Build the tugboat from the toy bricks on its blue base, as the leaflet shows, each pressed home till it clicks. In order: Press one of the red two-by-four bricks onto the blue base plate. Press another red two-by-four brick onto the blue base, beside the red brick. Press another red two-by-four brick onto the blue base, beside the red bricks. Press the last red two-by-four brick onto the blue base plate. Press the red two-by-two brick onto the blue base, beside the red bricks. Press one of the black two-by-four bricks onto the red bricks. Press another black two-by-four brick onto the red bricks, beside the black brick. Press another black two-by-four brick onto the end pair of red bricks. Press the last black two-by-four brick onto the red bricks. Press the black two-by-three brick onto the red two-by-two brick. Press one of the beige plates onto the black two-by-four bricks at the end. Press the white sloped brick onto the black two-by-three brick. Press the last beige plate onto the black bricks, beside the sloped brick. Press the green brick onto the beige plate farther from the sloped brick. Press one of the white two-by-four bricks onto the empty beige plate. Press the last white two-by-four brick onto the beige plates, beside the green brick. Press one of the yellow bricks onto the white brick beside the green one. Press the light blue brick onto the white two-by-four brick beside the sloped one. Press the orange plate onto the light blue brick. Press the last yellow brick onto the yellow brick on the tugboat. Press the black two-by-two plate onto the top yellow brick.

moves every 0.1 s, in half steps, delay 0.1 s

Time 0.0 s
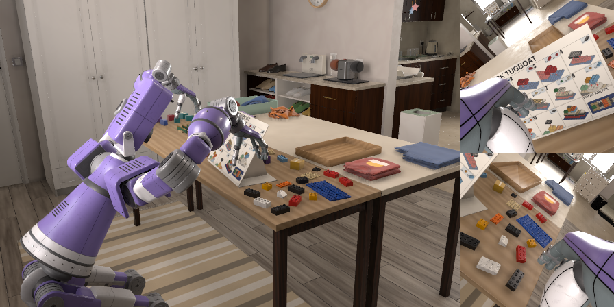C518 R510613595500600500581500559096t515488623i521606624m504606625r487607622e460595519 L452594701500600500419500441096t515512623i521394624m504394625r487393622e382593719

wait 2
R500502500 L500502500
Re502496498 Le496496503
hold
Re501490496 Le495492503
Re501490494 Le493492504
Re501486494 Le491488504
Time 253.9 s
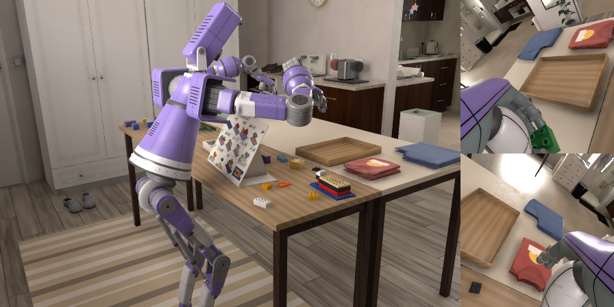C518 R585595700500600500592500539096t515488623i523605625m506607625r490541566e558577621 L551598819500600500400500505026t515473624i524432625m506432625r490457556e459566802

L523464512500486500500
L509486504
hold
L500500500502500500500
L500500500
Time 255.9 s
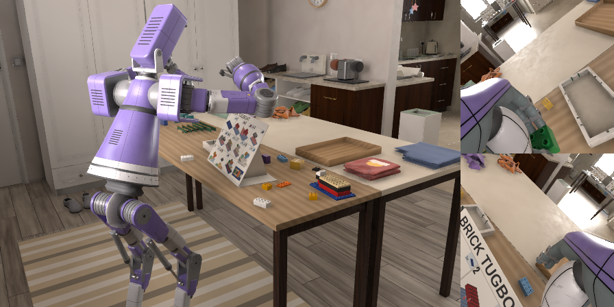C518 R509595746500600499560501580096t515488623i523605625m506607625r490541566e526577664 L422593834500600500414500449026t515473624i523432625m506432625r490457556e352564770

Lt503472489i498515495m500514494 B456514569
B462512561
R504502501 B467511553
Lt504470488i499515495 B473509543
Lt504469488i498516495m499515494 B480507532
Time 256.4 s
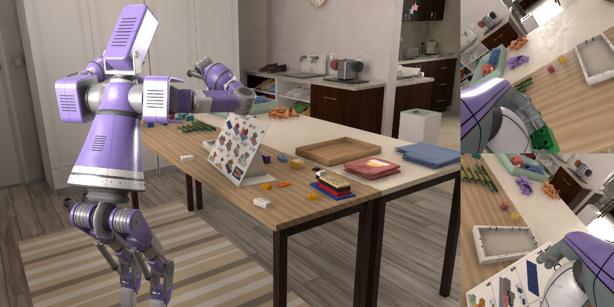C518 R473595752500600500541500591096t515488623i523605625m506607625r490541566e507577676 L369593819500600500427500431026t515473624i523433625m507432625r490457556e315564742

Lt504468488 B487505521
B494502509
hold
hold
Lt503469488i499516495
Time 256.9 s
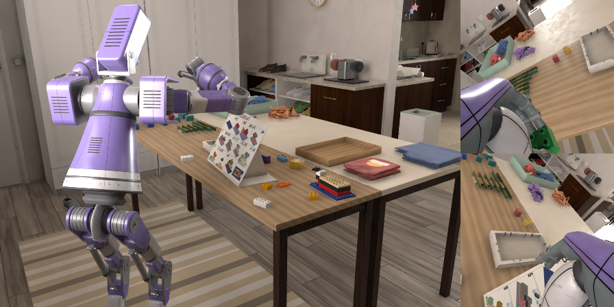C518 R467595752500600500538500593096t515488623i523605625m506607625r490541566e504577677 L360593815500600500430500429025t515473624i523433625m506432625r490457556e309564737

hold
hold
hold
hold
R492518510500504500500t500509501i500495501m500494500 Lt503470489m499514495
R480538521500510500500i500489501m500489500
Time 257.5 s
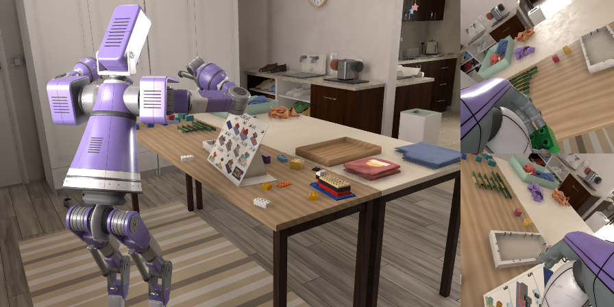C518 R467595752500600500538500593096t515488623i523605625m506606625r490541566e504578678 L360593815500600500430500429025t515473624i524433625m507432625r490457556e309564737

R468564533500522500500t500508501m500489500
R459582541500534500500t500505500m500495500
R451598549500542500500m500497500
R446604554500546500500t500506501m500497500r500500499
R444610556500550498500t499500500m500499500r500499500e416548570
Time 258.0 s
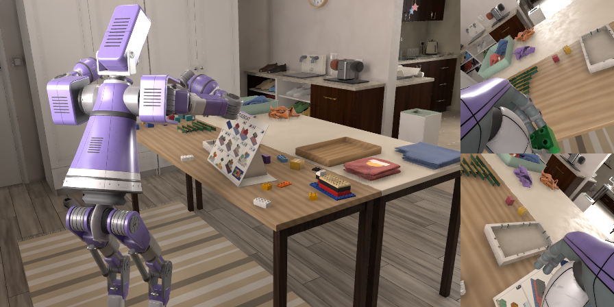C518 R457615762499600500561501579079t515500624i523594626m506594625r490541566e491589692 L360593815500600500430500429026t515473624i524433625m506432625r490457556e309564737

R444612556502550498500t500499500e405546566 Lt503471489i498515495
R444612556502550498500e396546558
R446614554502550500500e386544552
R455606548502546500500r500501500
R463602538502540500500
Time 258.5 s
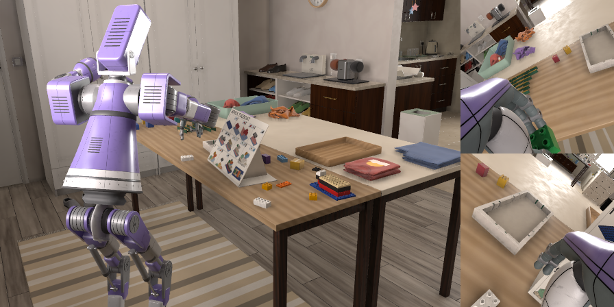C518 R443644777499600499590501544079t515500625i523594626m506594625r490540566e463600707 L360593815500600500430500429026t515473624i524433625m506432625r490457556e309564736

R476586523502526500500
R490564510502512500500
R499534504502504500500
R500512500
R500502500
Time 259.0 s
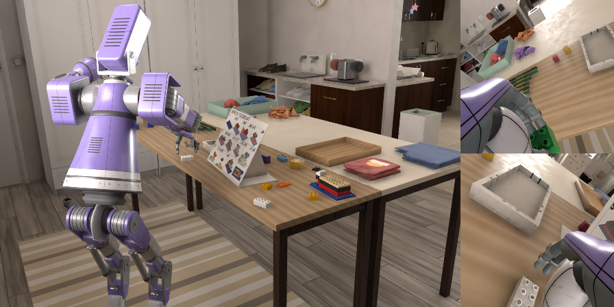C518 R438661781500600500596500528079t515500625i523594626m506594625r490541566e452604709 L360593815500600500430500429026t515473624i524433625m506432625r490457556e309564736

hold
R500502500
R500514500
R498526500
R498532500
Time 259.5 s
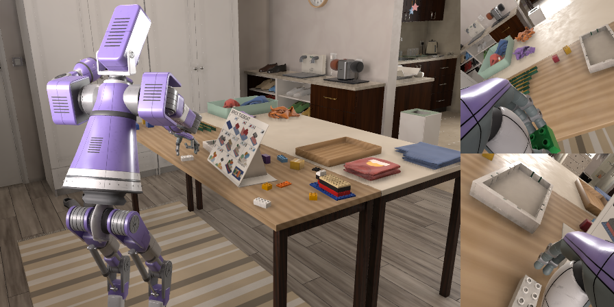C518 R438664781500600500596500528079t515500625i523594626m506594625r490541566e450605708 L360593815500600500430500429026t515473624i524433625m506432625r490457556e309564736

R498528500
R500518500
hold
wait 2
Rt500505500i500495500m500494500
Rt500510500i500490500m500489500
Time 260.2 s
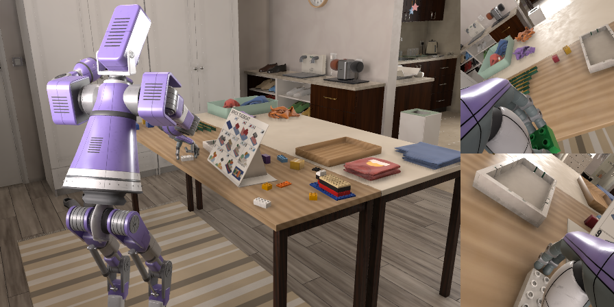C518 R438668782500600500596500529079t515500625i523594626m506594625r490541566e449607708 L360593815500600500430500429026t515473624i524433625m506432625r490457556e309564736

Rt500511500i500489500m500488500
Rt500510500i500490500m500495500
Rt500498500i500501500m500501500
Rt500513499i500495499m500494499r500500499
Rt502528496i499488499m500486497r500500497
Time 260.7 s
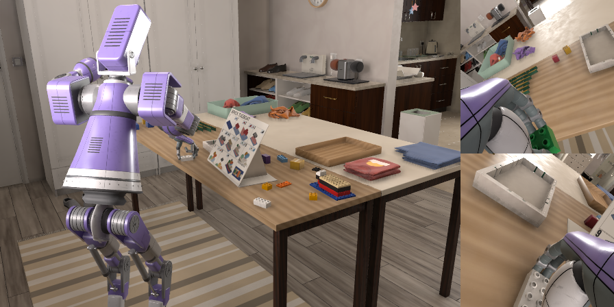C518 R438668782500600500596500528062t515508625i523584626m506585625r490541566e449607708 L360593815500600500430500429026t515473624i524433625m506432625r490457556e309564736

Rt503539491i499481497m500481495
R500492500i499481498m499481496r500500497 Lt504470489
R500474500t503539490i499479497m499479495r500500497
R502450502500496500500t502536492e526480505
R505428503500488500500t502533493i499481498m500481496r500500497e538472506
